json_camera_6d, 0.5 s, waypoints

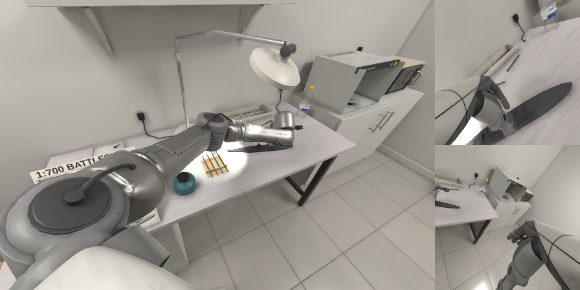R 559 73 325, 0 75 66, 57 -55 62, 104, tips 9 -10 133, 25 112 135, 7 113 135, -11 113 131. L 277 -15 892, 1 75 66, 16 65 -74, 1, tips 18 -38 122, 19 -64 124, 7 -47 80, -11 -43 71. Base. Head 34 41. Camera 628, 0 -75 -66
{"right": {"position": [0.559, 0.073, 0.325], "rotation": [-0.825, -0.373, 0.425, 0.565, -0.546, 0.619], "gripper": 0.104, "thumb": [0.009, -0.010, 0.133], "index": [0.025, 0.112, 0.135], "middle": [0.007, 0.113, 0.135], "ring": [-0.011, 0.113, 0.131]}, "left": {"position": [0.277, -0.015, 0.892], "rotation": [0.987, -0.111, 0.116, 0.160, 0.650, -0.743], "gripper": 0.001, "thumb": [0.018, -0.038, 0.122], "index": [0.019, -0.064, 0.124], "middle": [0.007, -0.047, 0.080], "ring": [-0.011, -0.043, 0.071]}, "base": [0.000, 0.000, 0.000], "head": [0.602, 0.720]}

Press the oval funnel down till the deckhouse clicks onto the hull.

{"right": {"position": [0.559, 0.073, 0.325], "rotation": [-0.825, -0.371, 0.426, 0.565, -0.546, 0.618], "gripper": 0.104, "thumb": [0.009, -0.010, 0.133], "index": [0.025, 0.112, 0.135], "middle": [0.007, 0.113, 0.135], "ring": [-0.011, 0.113, 0.131]}, "left": {"position": [0.277, -0.010, 0.896], "rotation": [0.987, -0.109, 0.117, 0.160, 0.651, -0.742], "gripper": 0.000, "thumb": [0.019, -0.046, 0.122], "index": [0.020, -0.055, 0.123], "middle": [0.007, -0.047, 0.080], "ring": [-0.011, -0.043, 0.070]}, "base": [0.000, 0.000, 0.000], "head": [0.601, 0.720]}
